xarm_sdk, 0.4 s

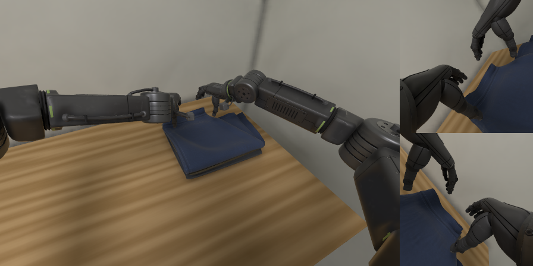R 676 -156 914, 31 19 -93, 80 48 36, 75, tips 12 -4 104, 18 83 105, 3 83 105, -11 83 102, -24 83 88. L 650 -45 912, 35 -9 -93, -90 25 -36, 75, tips 13 4 105, 18 -83 105, 3 -83 105, -10 -84 102, -23 -81 89. Base. Head -12 42. Camera 137 -18 1282, 73 -15 -67, -21 -98 0
right.set_servo_cartesian([675.9, -156.1, 913.9, 158.7, 0.0, 120.9])
right.set_gripper_position(792)
right.move_thumb(12.4, -4.4, 104.3)
right.move_index(17.7, 83.3, 105.3)
right.move_middle(3.3, 83.3, 105.0)
right.move_ring(-10.9, 83.5, 102.4)
right.move_little(-23.6, 83.3, 88.2)
left.set_servo_cartesian([650.5, -45.4, 912.3, -158.7, 0.2, -105.4])
left.set_gripper_position(788)
left.move_thumb(12.7, 4.4, 104.7)
left.move_index(17.8, -83.0, 105.5)
left.move_middle(3.0, -82.8, 105.4)
left.move_ring(-10.5, -83.7, 102.1)
left.move_little(-22.9, -80.7, 89.4)
base.move(0.0, 0.0, 0.0)
head.move(-12.0, 41.9)

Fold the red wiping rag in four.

right.set_servo_cartesian([670.1, -157.7, 914.1, 152.1, 0.0, 122.0])
right.set_gripper_position(793)
right.move_thumb(12.5, -4.9, 104.5)
right.move_middle(3.5, 83.7, 104.6)
right.move_ring(-10.9, 83.7, 102.3)
right.move_little(-23.7, 83.6, 88.7)
left.set_servo_cartesian([645.8, -54.4, 913.7, -151.9, -0.1, -105.8])
left.set_gripper_position(789)
left.move_thumb(12.3, 5.1, 104.1)
left.move_index(17.8, -83.5, 105.7)
left.move_middle(3.0, -82.1, 105.3)
left.move_ring(-10.4, -83.8, 102.0)
left.move_little(-23.5, -83.2, 88.1)
base.move(0.1, 0.1, 0.0)
